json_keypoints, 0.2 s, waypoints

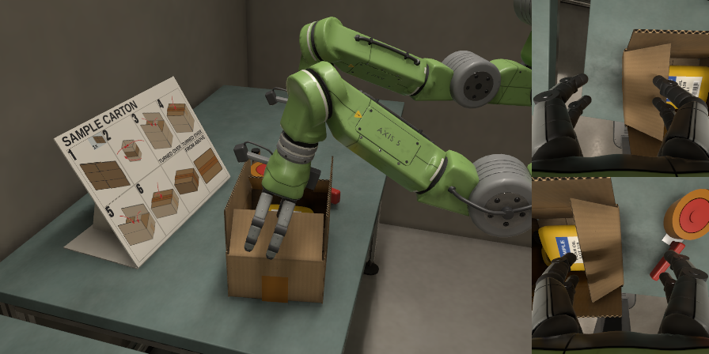R 551 -73 175, 17 1 -98, 1 -100 0, 124, tips 18 -70 147, 18 70 146, -18 70 146, -18 -75 145. L 575 180 168, 30 0 -95, 1 -100 1, 91, tips 18 53 146, 18 -53 146, -18 -54 147, -18 60 146. Base. Camera 452 887 651, 15 -87 -47, -99 -17 -1
{"right": {"points": [530.0, -73.6, 293.0, 550.3, -1.1, 175.2, 551.5, -144.7, 174.5], "thumb": [18.4, -70.0, 146.5], "index": [18.4, 69.6, 146.4], "middle": [-18.4, 69.9, 146.5], "ring": [-18.4, -74.9, 144.6]}, "left": {"points": [538.9, 180.7, 282.8, 575.1, 124.9, 168.7, 574.5, 235.6, 168.0], "thumb": [18.4, 53.2, 146.2], "index": [18.4, -53.5, 146.4], "middle": [-18.4, -53.7, 146.6], "ring": [-18.4, 59.9, 146.0]}, "base": [0.0, 0.0, 0.000]}

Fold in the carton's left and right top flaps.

{"right": {"points": [526.1, -39.1, 305.5, 542.2, 32.7, 186.6, 543.4, -110.7, 186.7], "thumb": [18.4, -69.6, 146.4], "index": [18.4, 69.7, 146.4], "middle": [-18.4, 69.5, 146.1], "ring": [-18.4, -70.9, 146.2]}, "left": {"points": [550.6, 191.6, 312.1, 590.4, 136.5, 198.7, 589.8, 247.5, 198.9], "thumb": [18.3, 54.0, 146.1], "index": [18.4, -53.1, 146.4], "middle": [-18.4, -53.8, 146.1], "ring": [-18.4, 54.6, 146.7]}}
